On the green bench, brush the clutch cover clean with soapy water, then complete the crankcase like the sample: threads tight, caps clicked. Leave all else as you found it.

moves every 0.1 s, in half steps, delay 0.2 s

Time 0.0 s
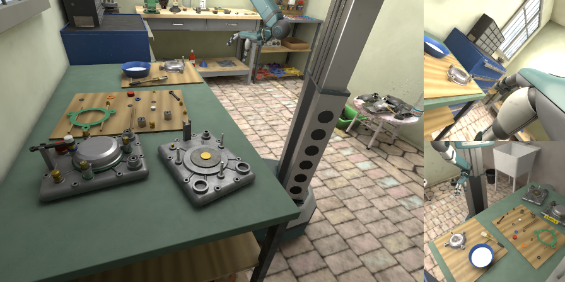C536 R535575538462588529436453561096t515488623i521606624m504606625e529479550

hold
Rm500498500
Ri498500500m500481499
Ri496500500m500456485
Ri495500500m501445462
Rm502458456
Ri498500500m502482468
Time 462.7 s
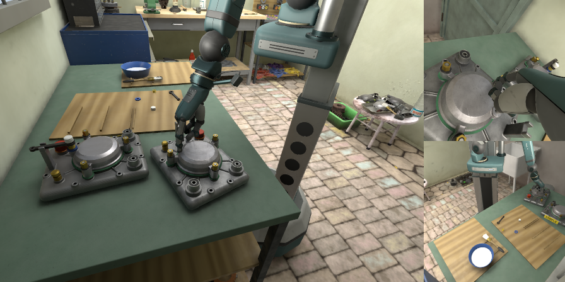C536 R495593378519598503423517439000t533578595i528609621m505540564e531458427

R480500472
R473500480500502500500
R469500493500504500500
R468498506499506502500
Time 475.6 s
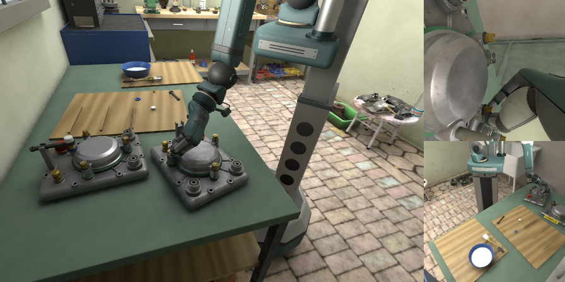C536 R480595364433574496505500400000t515535624i516557625m506544572e530471419

R494496498498528463500m500500497
R492494497495534460500
R492496499495536462500t506536481m500500497
R494496500491538465500
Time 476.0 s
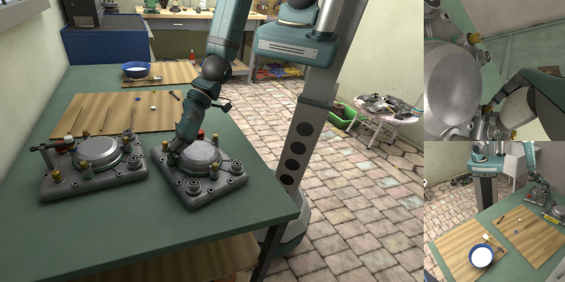C536 R479595364448585504491500400000t515535623i516556625m506544569e530469421

R494496500490538469500
R493496502491534473500i507467481m500500497
R495496502494526481500
R497498501497514490500
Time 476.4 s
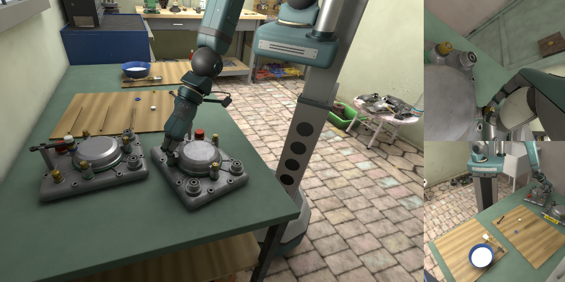C536 R479595364474596509465499406000t513535623i517556624m506544566e529468422

Rt510536481m500501498
hold
R499498502500500500500
R499498502498502499500
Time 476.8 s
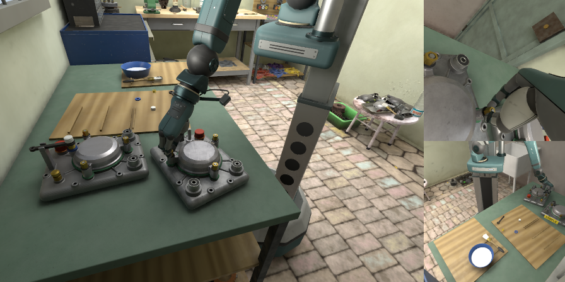C536 R479595364483598509455500411000t511536623i516556625m506544563e528468422

R497498503496512492500
R495498502492522487500
R494498504488534481500t511536481i507468481
R494498504483542477500
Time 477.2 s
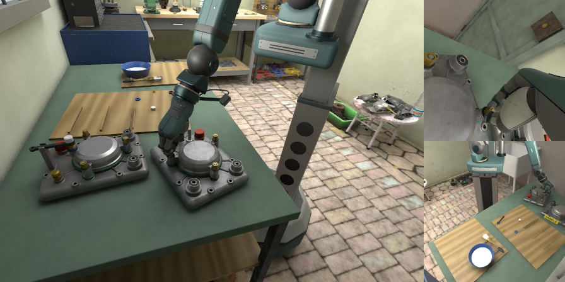C536 R479595364485599508452500412000t512536623i516556625m506545562e528468422

R494498506479546475500
R495498507477546477500
R495498507480540480500t513536481
R495498507484530486500
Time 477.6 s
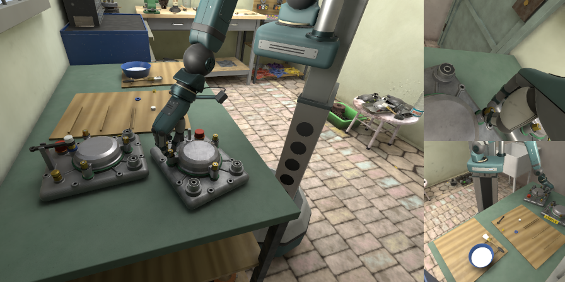C536 R479595364502600498430500428000t511536623i516556625m506545562e527468423

R498500506490518492500
Rt516536481
R499498504
hold
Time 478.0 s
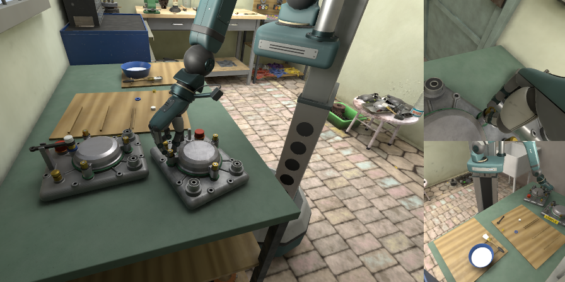C536 R479595364510598485416500445000t510536623i517556625m506545562e526468424

Rt513528488i504475487
Rt505510497i501491497
Rt500499500i500501500
Rt500497500i499503500
Rt500495500i499505500
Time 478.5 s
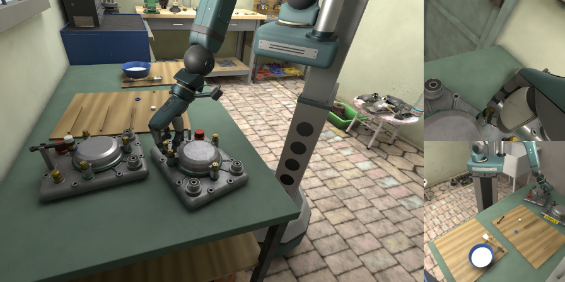C536 R479595364510598484416500446001t510535623i517557625m506545562e526468424

Rt503494501i499506500m500499505
Rt504495501i498507500m500499504
Rt504498501i499503500m500499508
Rm500500504
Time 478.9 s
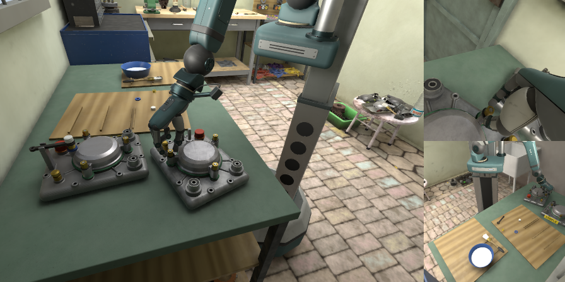C536 R478595365510598484416500446009t511530624i516563625m506544565e526468424

R500490500t502500500m500500502
R501480503m500500502
R504468508t501500500
R505462515m500500502
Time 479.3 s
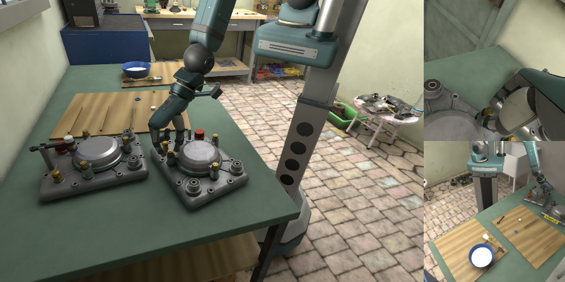C536 R478593365510598484416500446011t514529624i515565625m506544569e526467425

R506466519500502500500m500500502
R505478517m500500502
R503490510m500500502
R501496504m500500502
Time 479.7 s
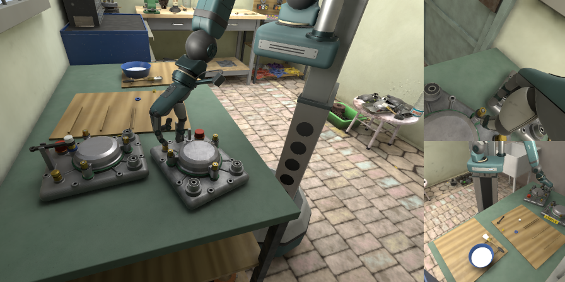C536 R479587368510598484415500447011t515528624i515565625m507543572e528461427

hold
hold
R501502498503492503500
R500502494507484509500
R500504489515470516500
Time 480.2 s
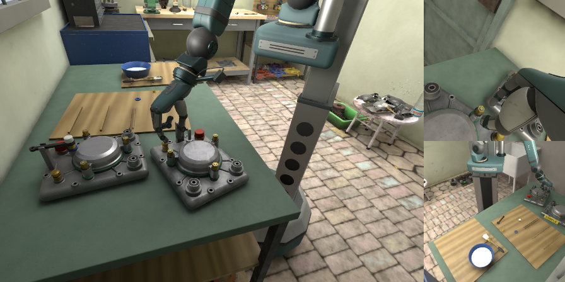C536 R480586368510598484415500447011t515528624i515565625m507543574e529460428

R500506487522458523500
R501508485523450525500
R504510484522450527500
R503520486521456525500
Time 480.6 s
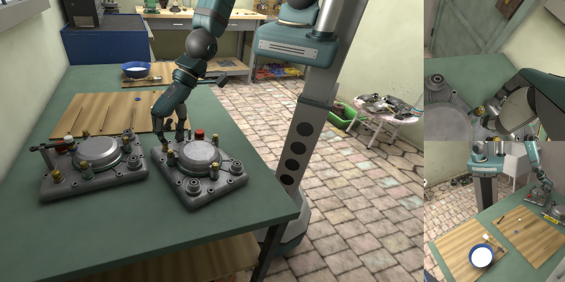C536 R479587367502600495428498431011t515528624i515565625m507543574e529461427

R502530490517464519500
R502532494510478512500
R501528498
R502516501
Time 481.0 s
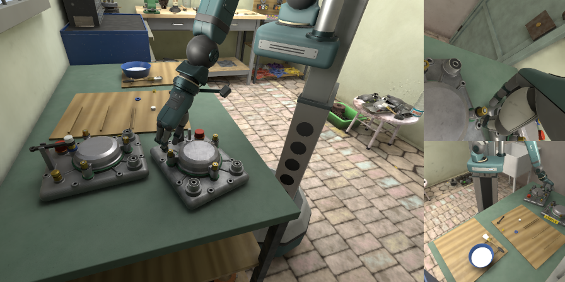C536 R479591365484598508453500412011t515528624i515565625m507543574e529465424

R502506501
hold
hold
Rt500505500i500496500
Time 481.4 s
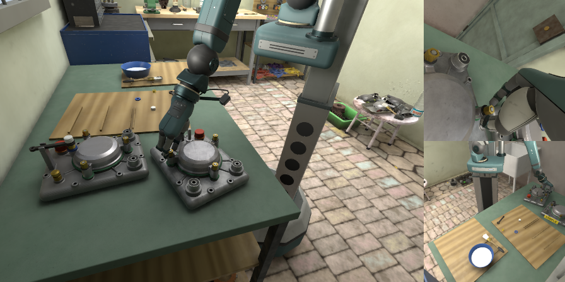C536 R479595365482598509456500410011t515528624i515565625m507543574e528467423

hold
hold
Rt500504500i500496500
Rt500504500i500496500
Rt500504500i500496500
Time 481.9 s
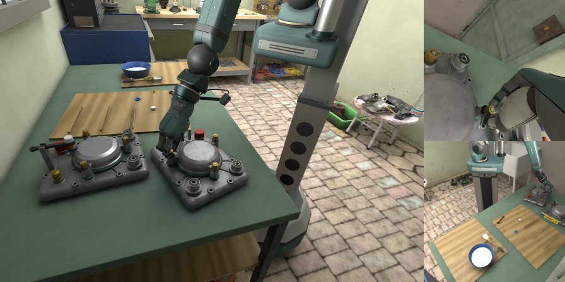C536 R479595365482598509456500410005t515533624i515562625m507543574e528467422

Rt501505498i501494498
Rt502520492i504480492m500500498
Rt504532484i507468483m500500497
Rt505536481i507465480m500500497
Rm500500497
R498498499498508495500m500500497
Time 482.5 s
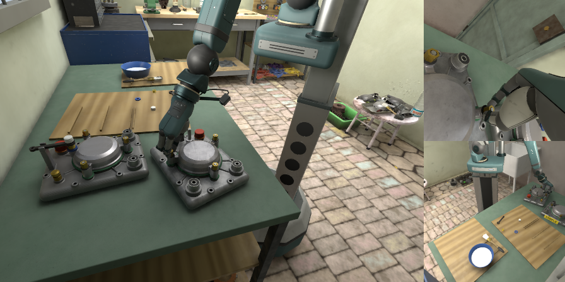C536 R479595365482598509456500410000t516537624i516558625m507544572e528467423

R497498501493518489500m500500497
R496498501489528483500m500500497
R495498502487536478500
R494498504483540477500m500500497
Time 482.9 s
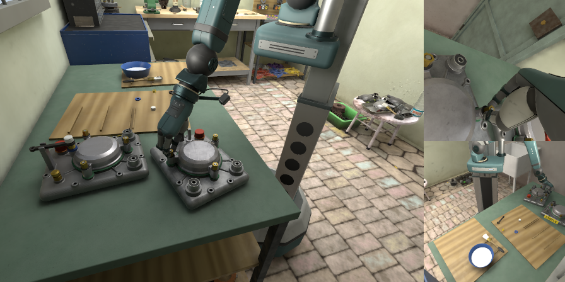C536 R479595365487599507449500414000t514537624i516558625m507544568e528468423

R494498504480542478500
R494498506478542479500t509535481m500500497
R494500506477542481500
R495500507476540483500
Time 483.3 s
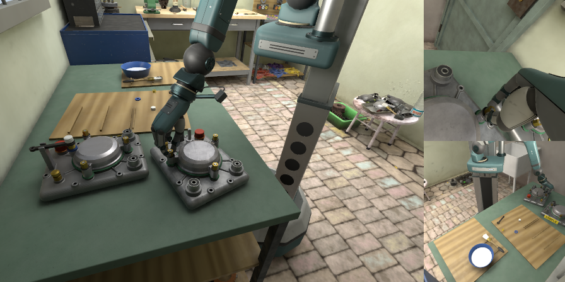C536 R479595364504600496427500432000t511537623i516557625m507544565e527468424

R495500509474540484500t513535481m500501498
R497500509471538485500
R496500511471538487500
R497502509474530489500t517534482
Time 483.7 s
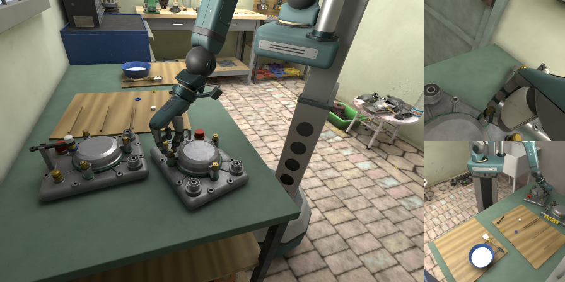C536 R479595364512596475411500455000t507538623i517557625m507544563e526468424

R497502509479522493500
R497500508489512496500
Rt520533482
hold
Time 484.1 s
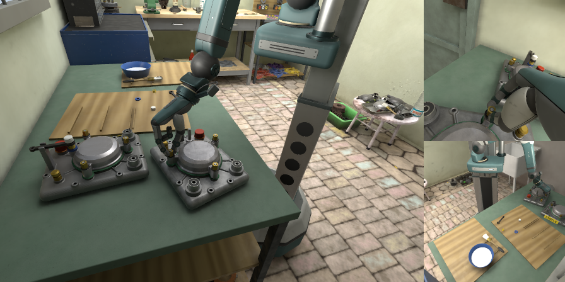C536 R479595365512590458404500473000t506540622i517557625m507545562e525469424

Rt521534482
Rt516526489i504474487
Rt506509498i501491497
Rt500499500i500501500
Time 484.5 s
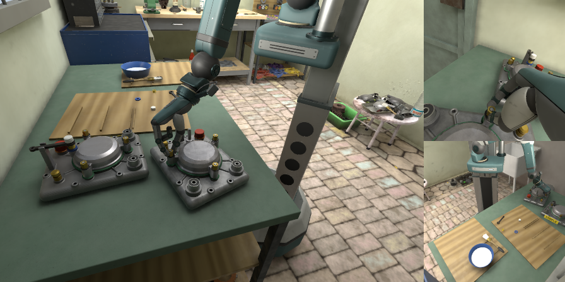C536 R479595365512590457404500474000t506539622i517557625m507545562e525469424

Rt500497500i500503500
Rt500496500i499505500
Rt505492501i499506500m500499505
Rt507493502i498505500m500499506
Rt507495502i498502500m500500506
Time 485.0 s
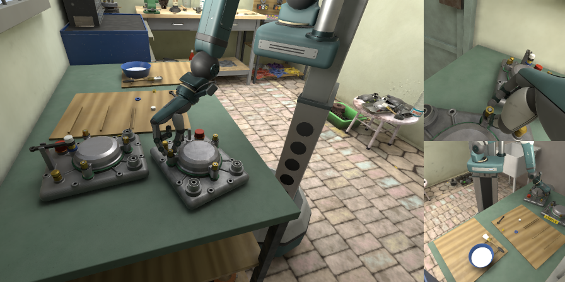C536 R478595365512589457403500474002t505536622i517561625m507545562e525469425

R499498502t505498501i499500500m499500506
R499488502m499500505
R503476503t502500500m500499504
R512466515m500500502
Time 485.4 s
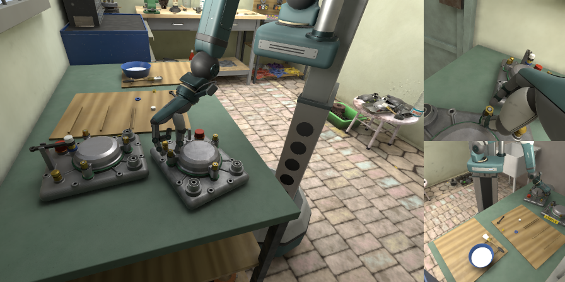C536 R478595365512590457403500474011t513529624i515565625m507544569e525469425

R521462525m500500502
R521470529500502500500
R519480524
R512492513
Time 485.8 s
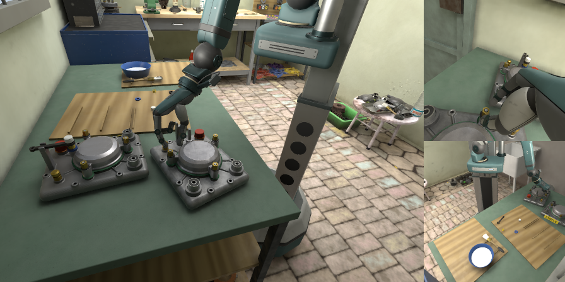C536 R480588368511590457403500474010t515529624i515565625m506543573e527463427

hold
hold
R500500500
R500496500
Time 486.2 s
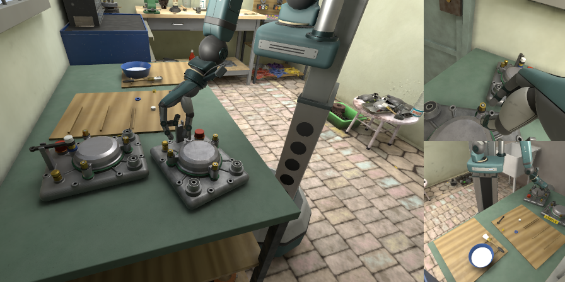C536 R483586371511589457403500475010t515529624i515565625m506543574e528459429

R502482501500498500500
R506470502502494505500
R517466506513476517500
R530474511521460531500
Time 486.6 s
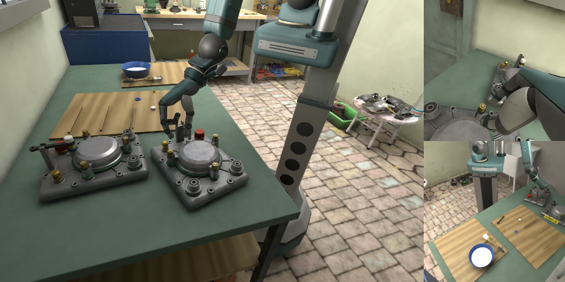C536 R483584371511590457403500474010t515529624i515565625m506543574e529458430

R538486514526448539500
R541494515529446542500
R543500516531444543500
R544500514529446542500
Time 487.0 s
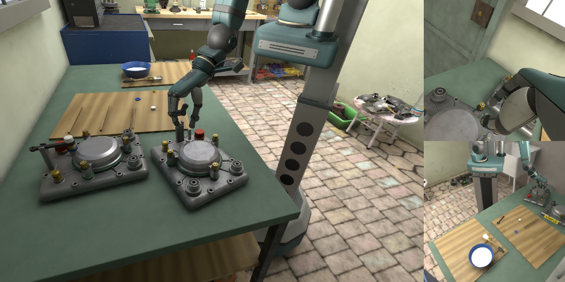C536 R489580374500596474417485446010t515529624i515565625m506543574e533453432

R543500516529446544500
R545502516529446544500
R544502518530446547500
R544502518528446546500
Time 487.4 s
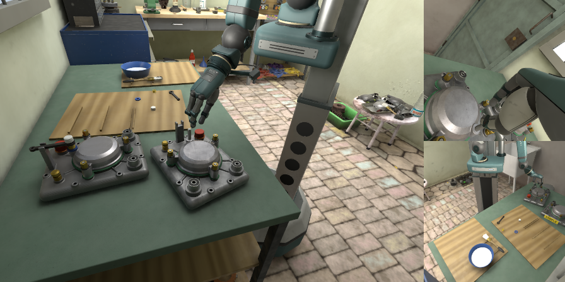C536 R496580378476597490450479416010t515529624i515565625m506543574e537450431

R544504518528448546500
R544508520526450546500
R538526518523456542500
R529544515518464534500
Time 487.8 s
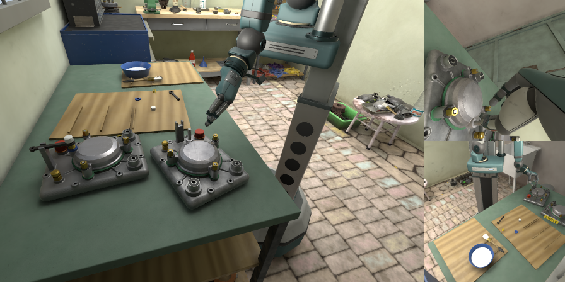C536 R504580382448585494491488401010t515529624i515565625m506543574e540450429

R518556509512478521500
R509556503505490508500
R504548501
R502538501500500500500
